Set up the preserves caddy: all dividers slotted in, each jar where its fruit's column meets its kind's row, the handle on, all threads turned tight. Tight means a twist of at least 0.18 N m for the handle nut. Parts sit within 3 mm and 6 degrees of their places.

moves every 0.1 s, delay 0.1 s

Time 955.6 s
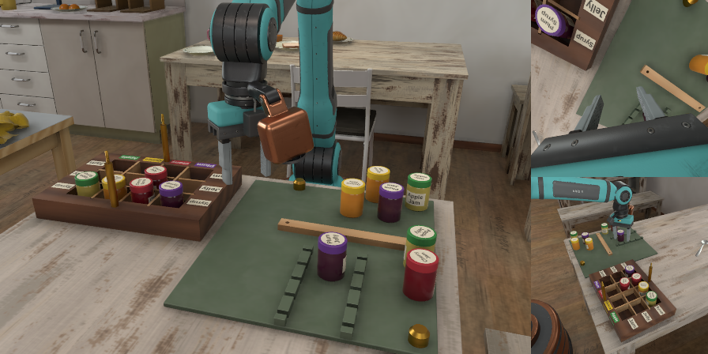C525 R495587431500600500589500545059

R558501453
R557505454
R554508456
R544514464
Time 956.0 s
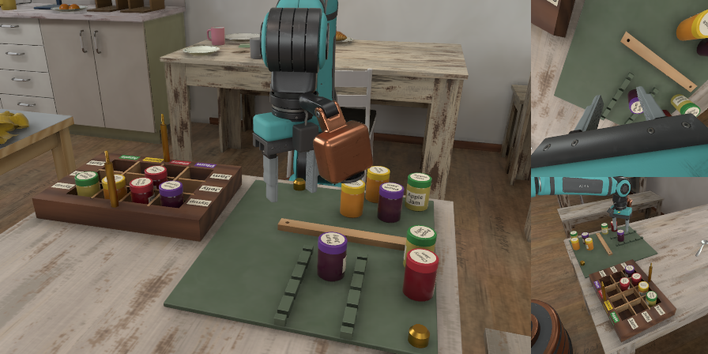C525 R513588416500600500589500545059

R532518474
R519520485
R509519493
R503513498
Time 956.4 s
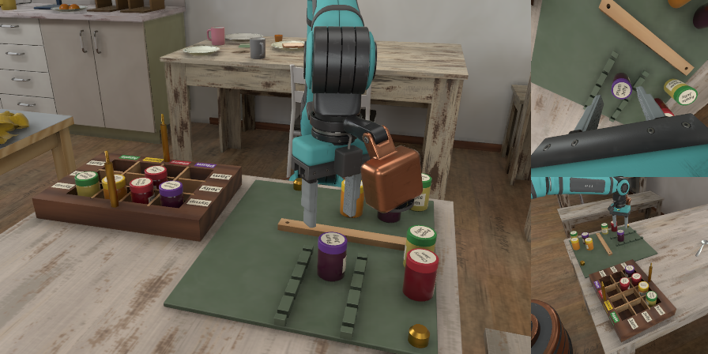C525 R523594408500600500589500545059

R501507501
hold
hold
hold
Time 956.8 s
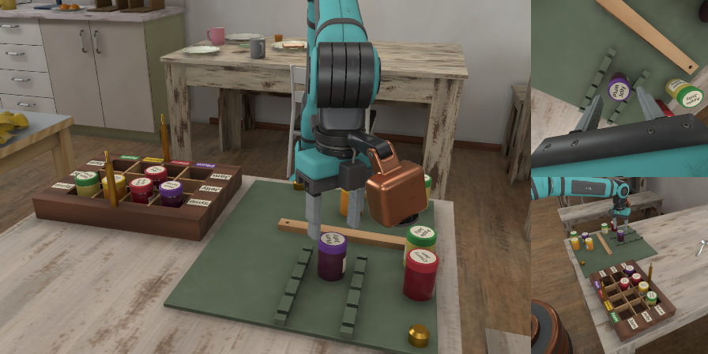C525 R524597408500600500589500545059

hold
hold
R499498501
R498498502
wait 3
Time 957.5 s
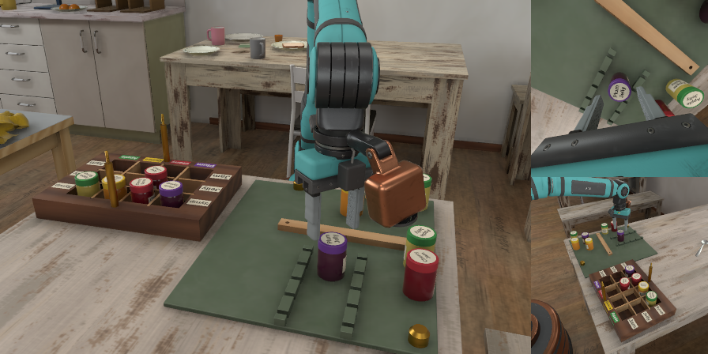C525 R523596408500600500589500545059

hold
R500501501
R500506502
R500514502
R500520502
R500520502
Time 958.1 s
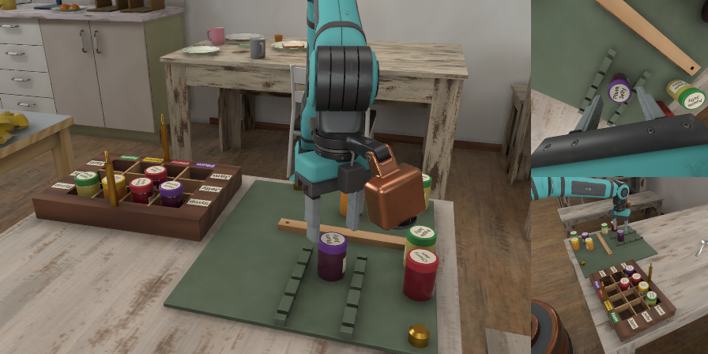C525 R523599408500600500589500545059

R500517501
R500510501
hold
hold
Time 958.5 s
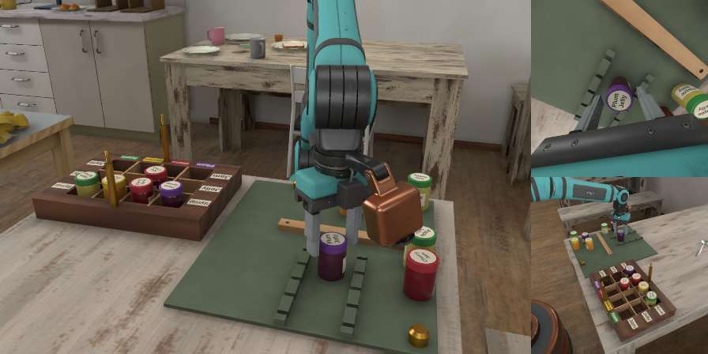C525 R524604408500600500589500545059

R499499501500501500480
hold
hold
hold
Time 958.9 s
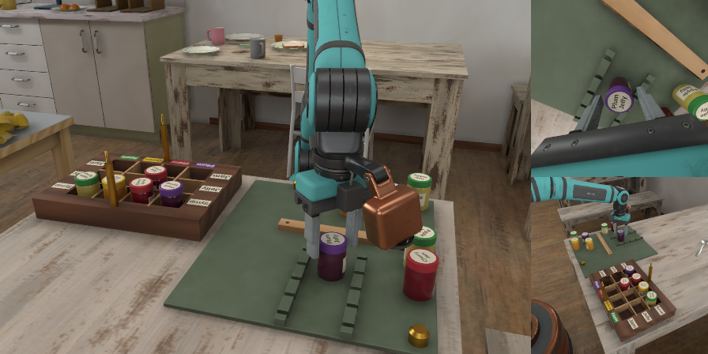C525 R523605408500600500589500545059

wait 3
R500498501500500500496
hold
hold
R500492502
R499484502
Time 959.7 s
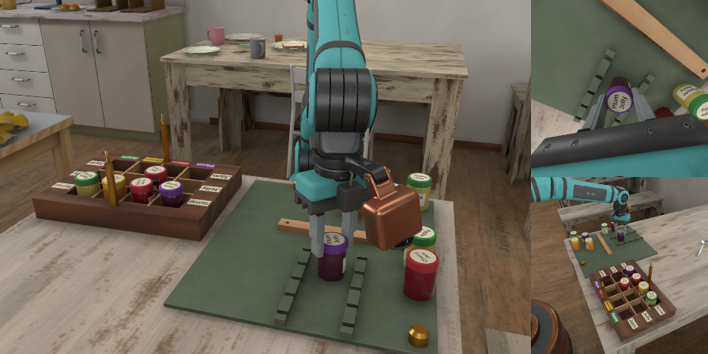C525 R523605408500600500589500545042

R496469505
R491457509
R482449518
R473449527
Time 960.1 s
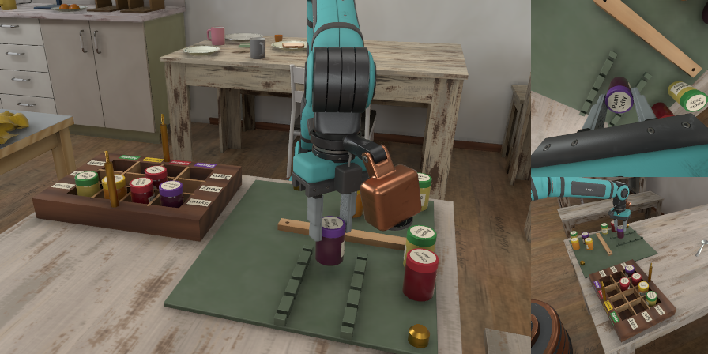C525 R521594410500600500589500545042

R463457537
R456467543
R452478548
R450486550
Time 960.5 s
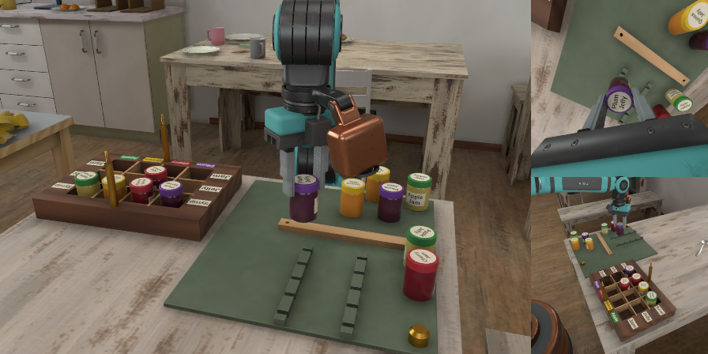C525 R509583422500600500589500545042

R449493551
R448496551
R448498551
R448498551
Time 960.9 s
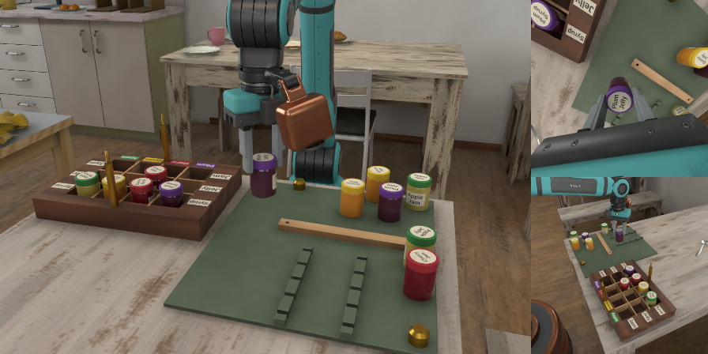C525 R493581437500600500589500545042

R448499552
R448499552
R448500552
R448503551
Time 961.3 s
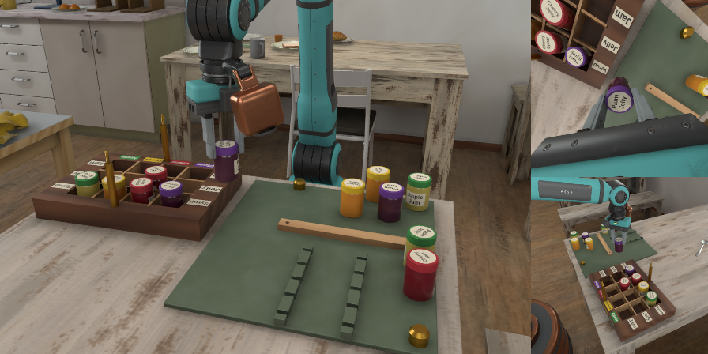C525 R477582452500600500589500545042

R449507550
R452513547
R461519539
R472525529
